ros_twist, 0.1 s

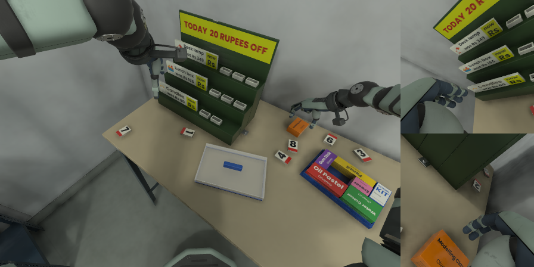R 576 -400 57, 0 -1 -100, 76 64 0, 66, tips 12 0 105, 20 78 105, 5 79 106, -9 34 55. L 525 88 279, 0 0 -100, -100 0 0, 81, tips 13 10 103, 18 -89 104, 3 -89 105, -11 -90 102. Base. Camera 129 -4 567, 62 -2 -79, -4 -100 0

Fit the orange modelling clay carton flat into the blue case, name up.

right_twist: {linear: {x: 0.007, y: -0.009, z: -0.077}, angular: {x: 0.05, y: 0.00, z: 0.01}}
right_gripper: {position: 0.050}
right_thumb: {thumb_x: 0.000, thumb_y: 0.038, thumb_z: 0.000}
right_index: {index_x: 0.000, index_y: -0.036, index_z: 0.000}
right_middle: {middle_x: 0.000, middle_y: -0.032, middle_z: 0.000}
right_ring: {ring_x: 0.000, ring_y: 0.000, ring_z: 0.000}
left_twist: {linear: {x: 0.003, y: 0.000, z: -0.002}, angular: {x: 0.00, y: 0.00, z: 0.00}}
left_gripper: {position: 0.081}
left_thumb: {thumb_x: 0.000, thumb_y: 0.000, thumb_z: 0.000}
left_index: {index_x: 0.000, index_y: 0.000, index_z: 0.000}
left_middle: {middle_x: 0.000, middle_y: 0.000, middle_z: 0.000}
left_ring: {ring_x: 0.000, ring_y: 0.000, ring_z: 0.000}
cmd_vel: {linear: {x: 0.000, y: 0.000}, angular: {z: 0.00}}
